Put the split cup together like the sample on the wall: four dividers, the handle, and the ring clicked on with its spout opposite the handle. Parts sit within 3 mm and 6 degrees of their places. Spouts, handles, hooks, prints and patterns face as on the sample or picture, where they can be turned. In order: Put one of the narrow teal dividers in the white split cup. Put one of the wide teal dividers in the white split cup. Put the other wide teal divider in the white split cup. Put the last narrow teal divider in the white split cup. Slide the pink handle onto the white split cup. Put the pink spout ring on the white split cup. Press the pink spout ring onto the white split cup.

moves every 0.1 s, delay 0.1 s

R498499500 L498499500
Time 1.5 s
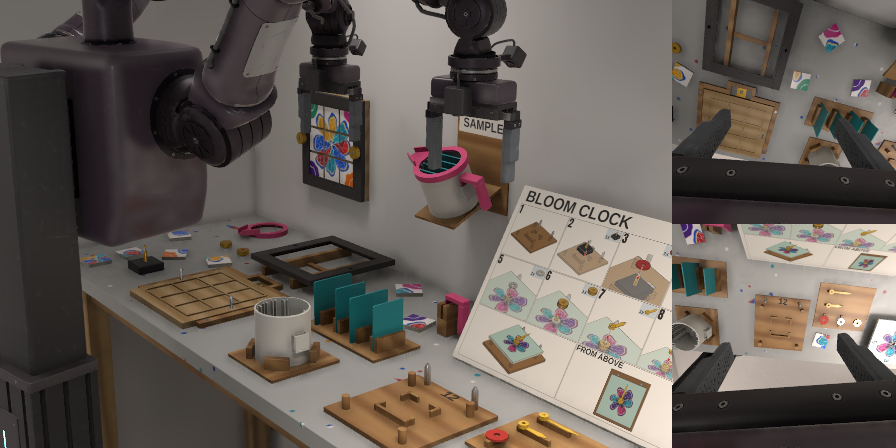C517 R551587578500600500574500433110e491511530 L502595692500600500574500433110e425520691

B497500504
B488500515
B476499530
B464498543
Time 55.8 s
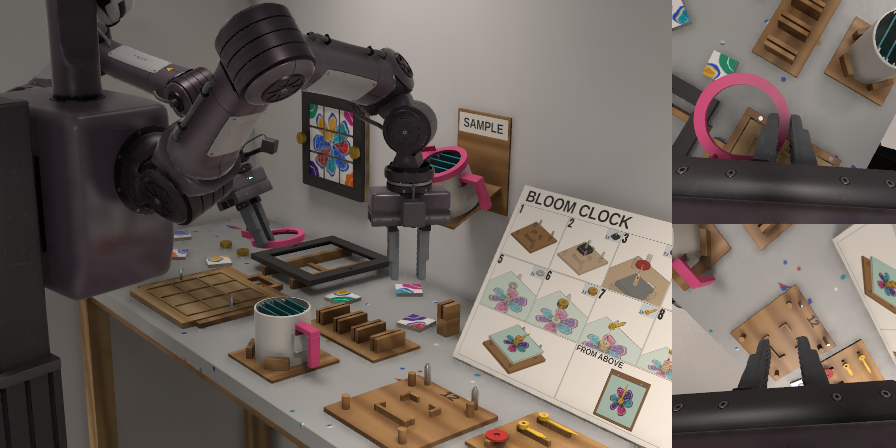C517 R530626583500600500599500510028e484539525 L475637656539589477448500415011e393557717

L508499437498515499500e544498480
L509500438498514499500e544499476
L510502440499513498500e544501473
L510503446499511498500e540503472
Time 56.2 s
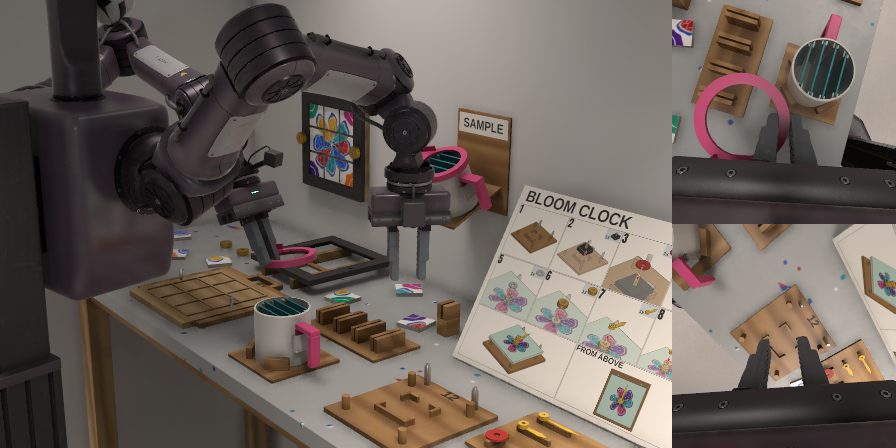C517 R530626583500600500599500510028e484539525 L479638628533588467430500429011e412556706

L508503460499508499500
L505503475499505499500
L501501490
L498500498
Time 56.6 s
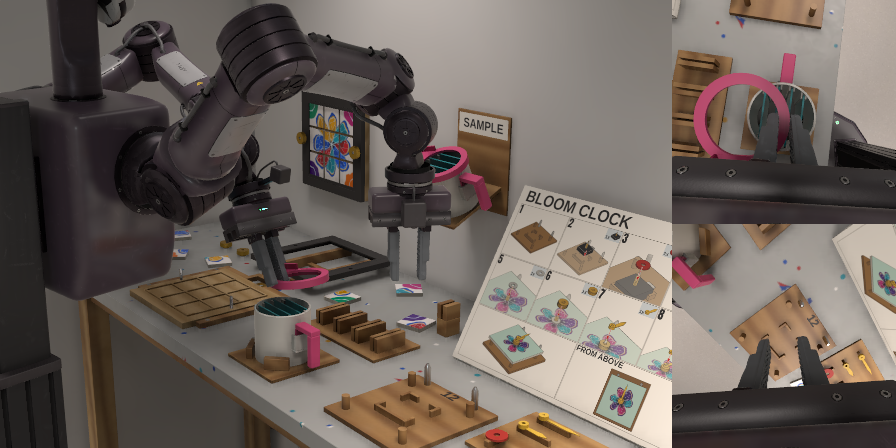C517 R530626583500600500599500510028e484539525 L482639613531587463423500436011e421558699

L498499501500500500500
hold
L498500499
L492502495500501500500
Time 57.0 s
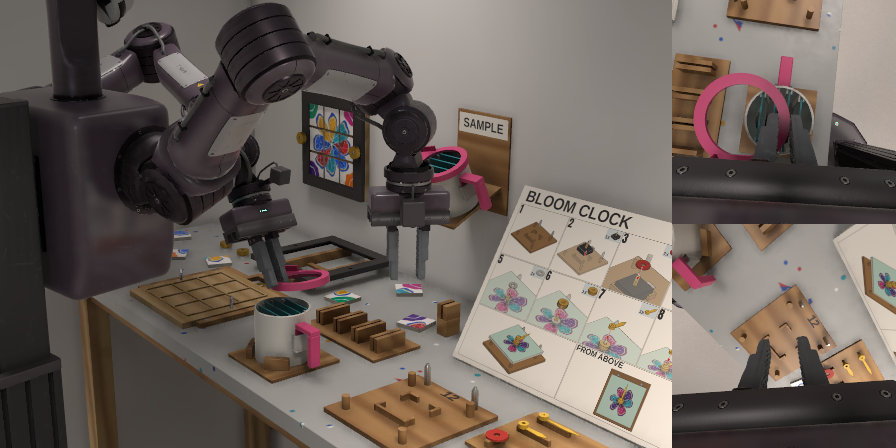C517 R530626583500600500599500510028e484539525 L482639613531587462423500436011e421558699

L484504490500503501500
L481505488499504501500
L482505488499503500500
L489503492499502500500
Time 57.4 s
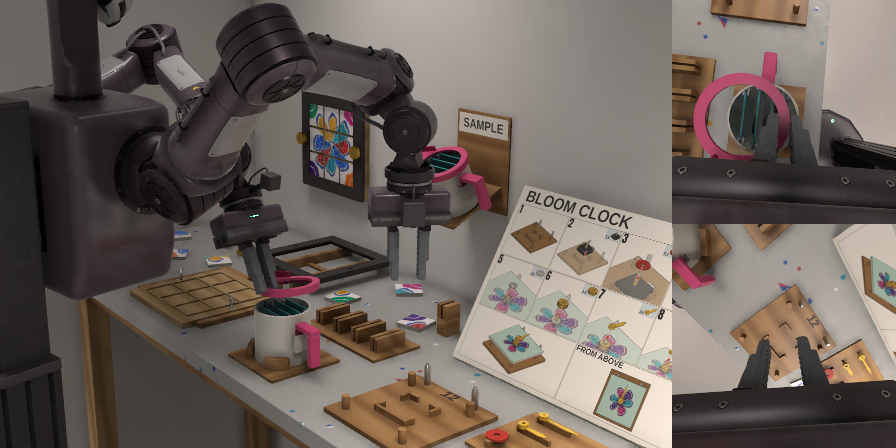C517 R530626583500600500599500510028e484539525 L476641609528587461420499440011e422559699

hold
hold
hold
L498499500
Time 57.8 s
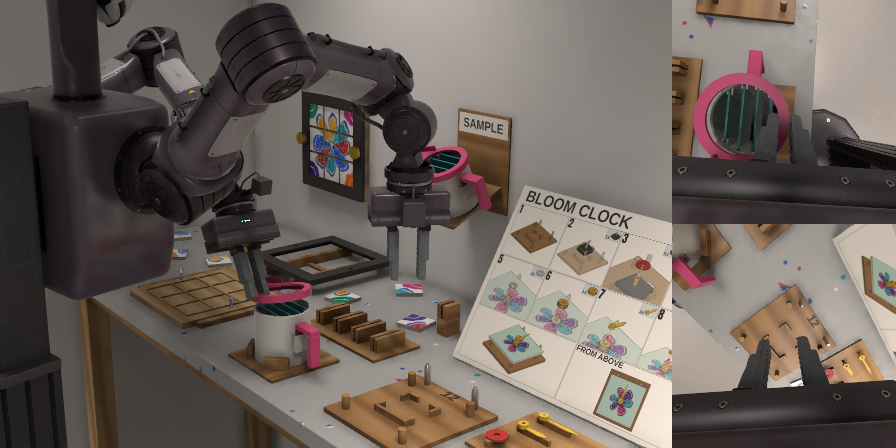C517 R530626583500600500599500510028e484539525 L475642607528587460419498441011e422560699

hold
L498499501
L498499501
hold
L498499500
hold
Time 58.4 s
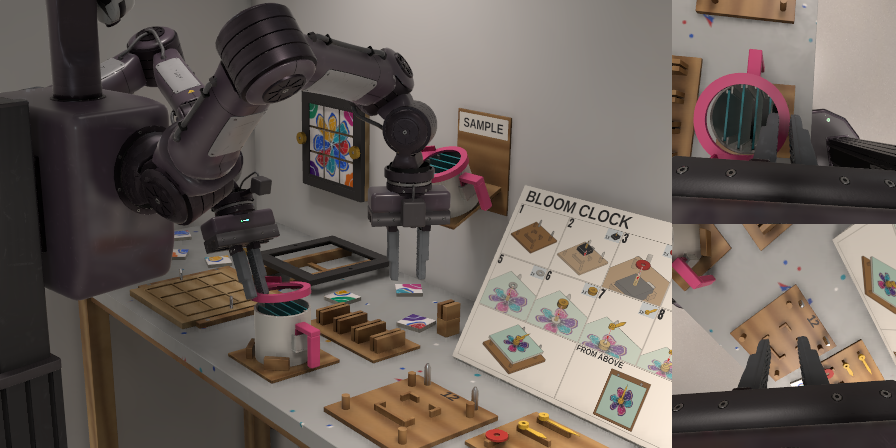C517 R530626583500600500599500510028e484539525 L474642608528587460419498441011e422560699

hold
L498502500501500500500
L498505500e502499497
L498507500e502501498
L499508500e503503499
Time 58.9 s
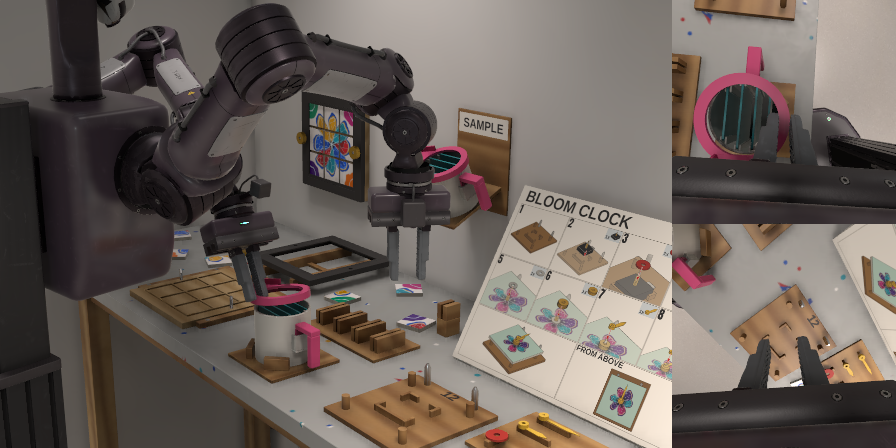C517 R530626583500600500599500510028e484539525 L474644608527588461419499441011e422560699

L500506498
L501503497
L500502497503500502500
L500502499506500504500
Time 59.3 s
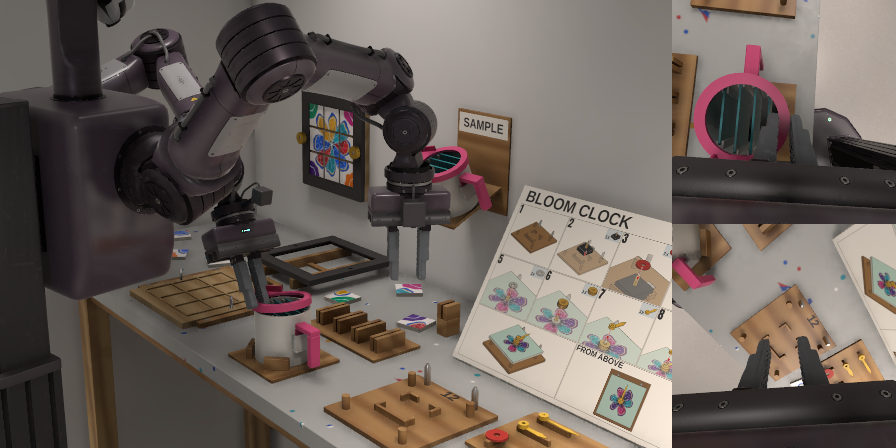C517 R530626583500600500599500510028e484539525 L475646607526589462419498441011e425560696

L500502499507500505500
L498501499507500505500
L498500501506500504500
hold
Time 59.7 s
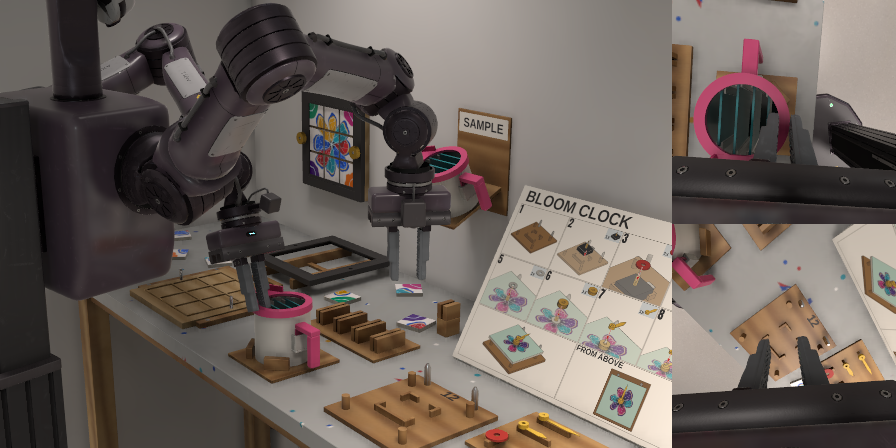C517 R530626583500600500599500510028e484539525 L475647606520594471420499441011e428557689

L498499501
hold
hold
hold
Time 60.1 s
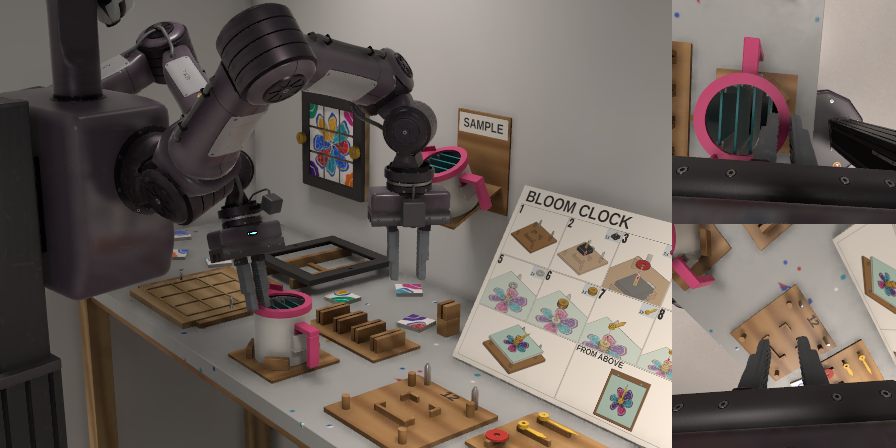C517 R530626583500600500599500510028e484539525 L475647607519594471419499441011e428557689

L498500500501500500510
L498500500501500500505
hold
hold
L498499501
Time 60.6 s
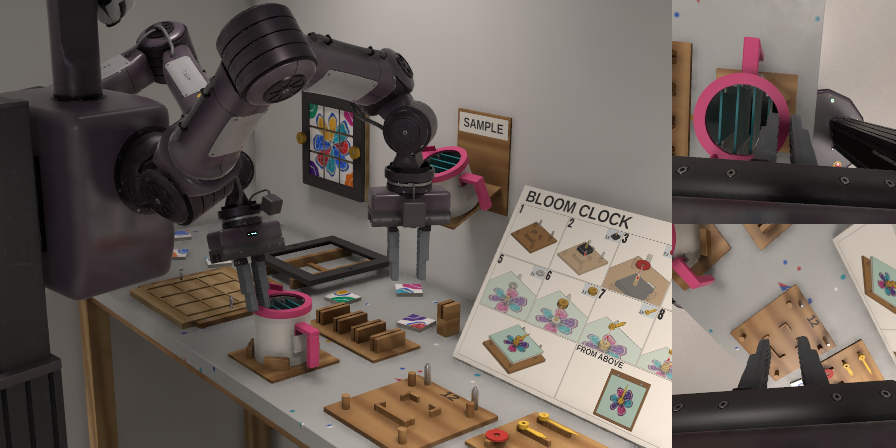C517 R530626583500600500599500510028e484539525 L475647607519594472419499441016e429557689

hold
hold
L499497499
L499493499
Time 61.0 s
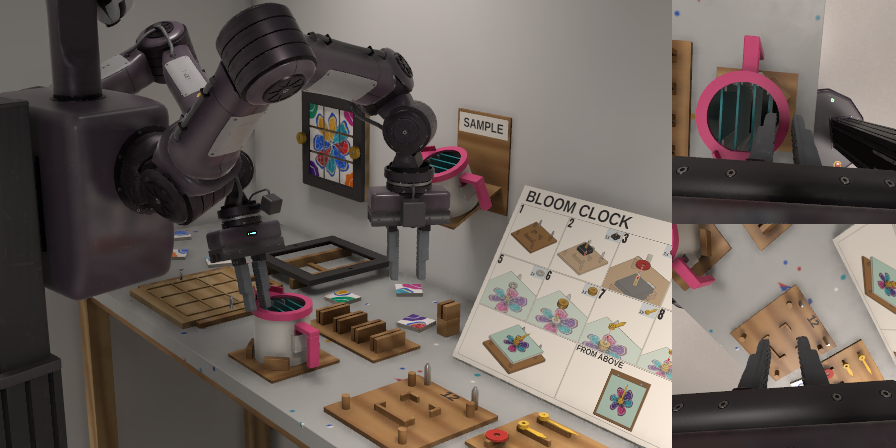C517 R530626583500600500599500510028e484539525 L475647607519594472419499441016e428556689

L499490500
L500489501500500500540
L505491503500500500540
L512495507501500500540
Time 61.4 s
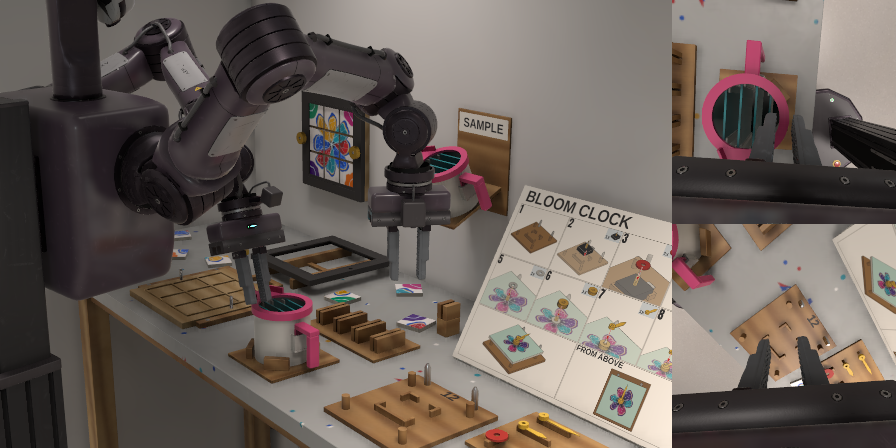C517 R530626583500600500599500510028e484539525 L475643607519594472419499441016e427555689

L515499509501500500540
L516502508501500500540e502498495
L513503507501500500536
L509503505
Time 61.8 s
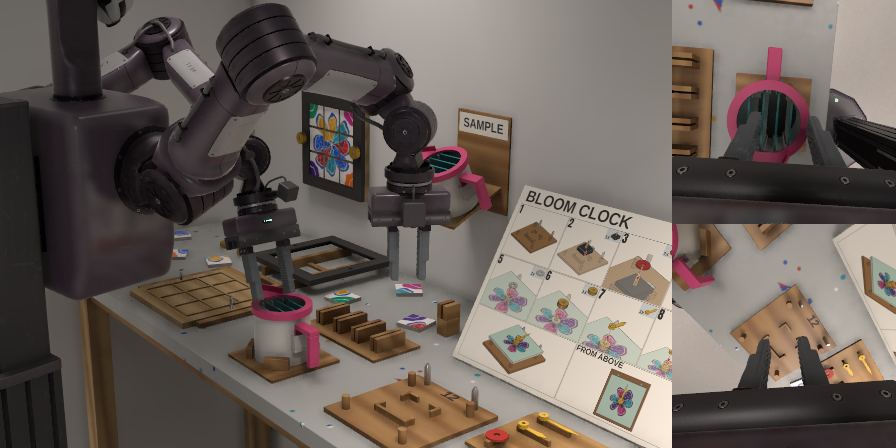C517 R530626583500600500599500510028e484539525 L482643610519595473419499441062e428554688

L504502503
L500500501
hold
hold
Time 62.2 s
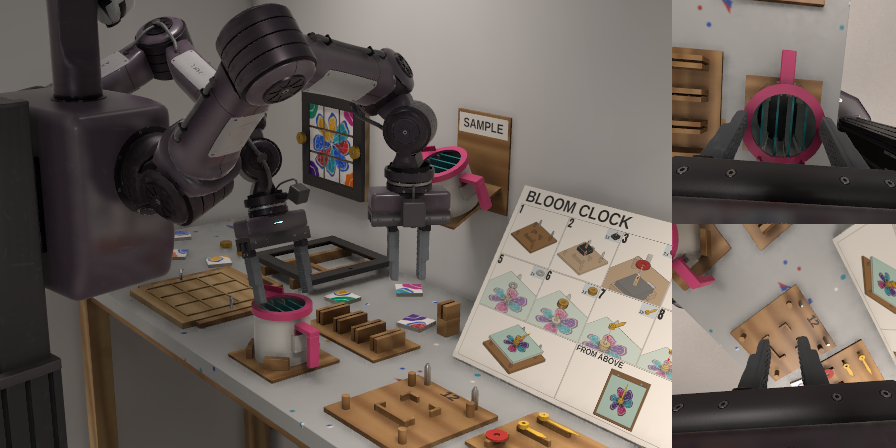C517 R530626583500600500599500510028e484539525 L484644612519595474419500441077e428555687

hold
hold
L499504499501501499500
L499508499
L499510499
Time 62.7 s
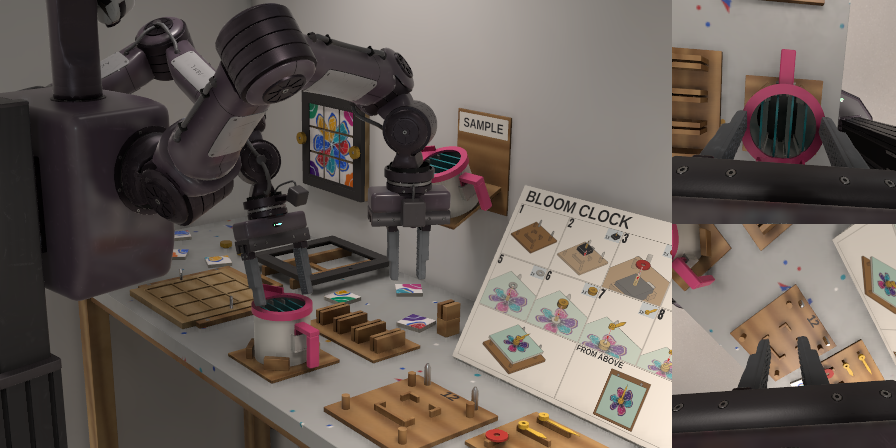C517 R530626583500600500599500510028e484539525 L484646611519595474419501442077e429555687

L499509499
L499513499
L500516499
hold
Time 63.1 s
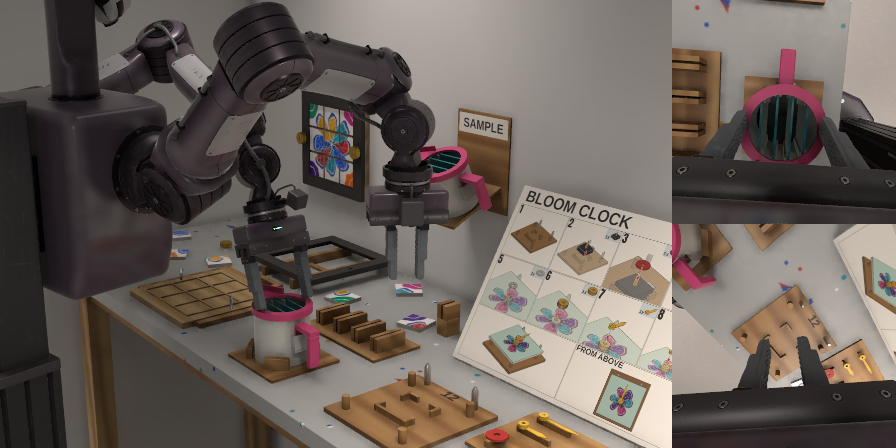C517 R529626583500600500599500510028e484539525 L484646611520594474419501441077e430556687

L499516499
hold
hold
L500505499
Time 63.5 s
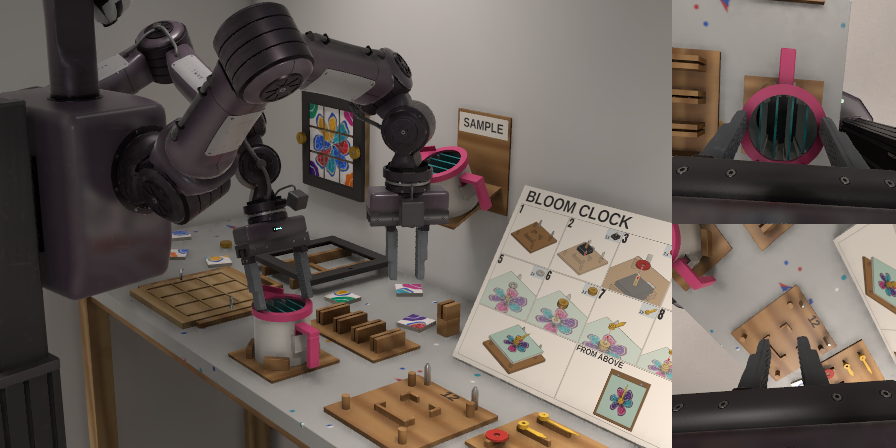C517 R530626583500600500599500510028e485539525 L484646611520594474419500442077e430556687

L499494500
L497475502
L491458508500500499534e482478508
L483457518e474477516
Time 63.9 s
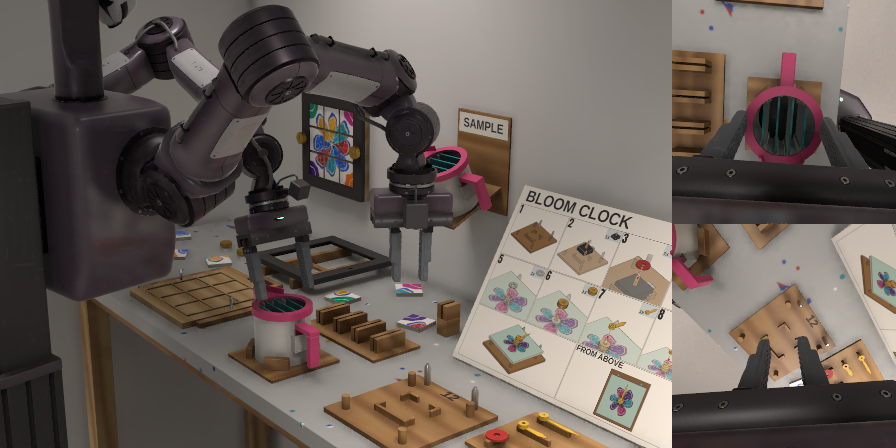C517 R531626583500600500599500510028e484539525 L484637613519595474419501442077e426551689

L478465524e471484521
L480477523e475490519
L486486518
L493493509
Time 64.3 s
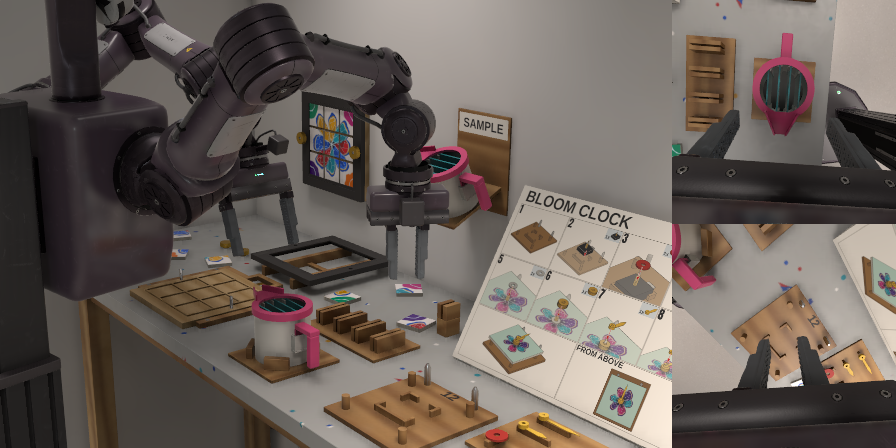C517 R530626583500600500599500510028e484539525 L476626622520595474419501442107e414546697

L497498502
hold
hold
hold
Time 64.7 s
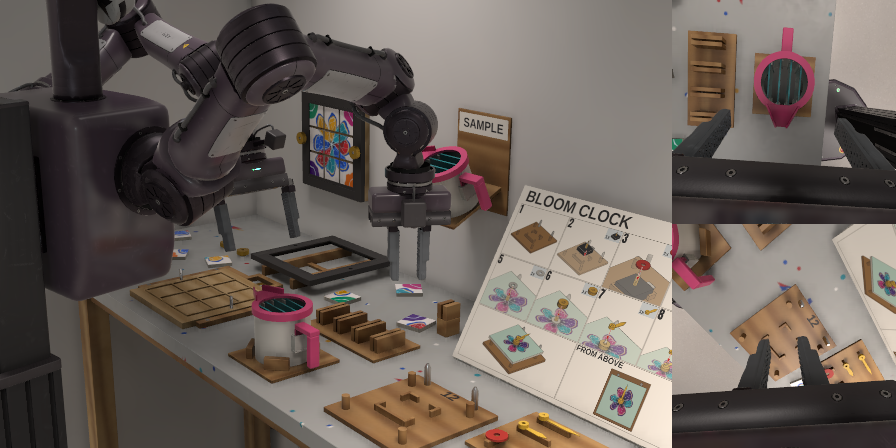C517 R530626583500600500599500510028e484539525 L476625623520595474419501442110e414546697

hold
hold
hold
hold
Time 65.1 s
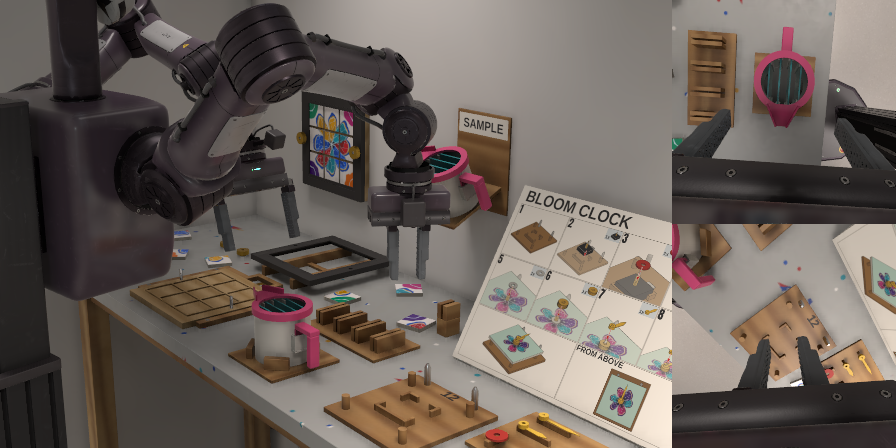C517 R530626583500600500599500510028e484539525 L476625623520595474419501442110e414546697

hold
L499500500
hold
hold
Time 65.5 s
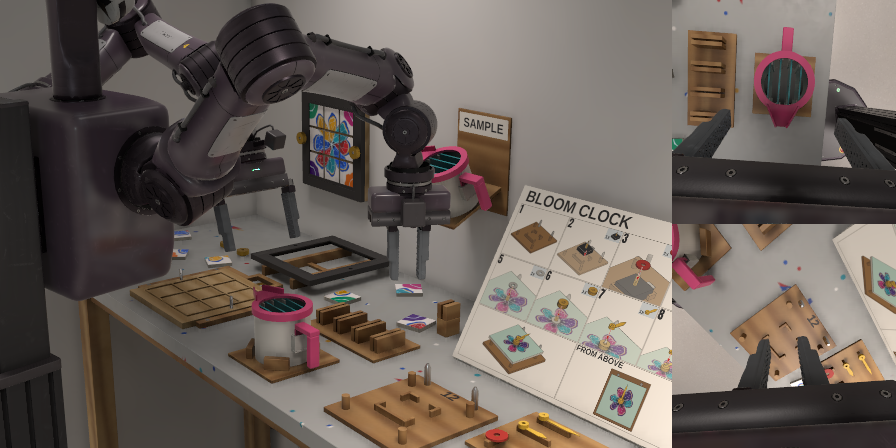C517 R530626583500600500599500510028e484539525 L476625623520595474419501442110e414546697

hold
hold
hold
hold
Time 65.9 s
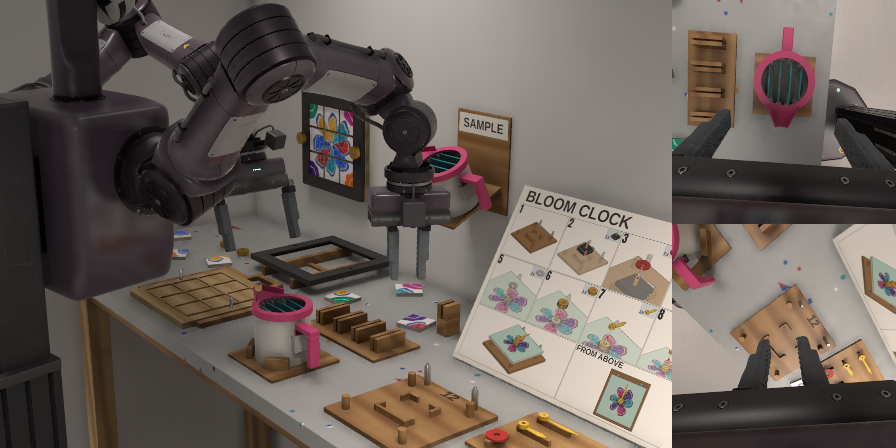C517 R530626583500600500599500510028e484539525 L476625623520595474419501442110e414546697

done
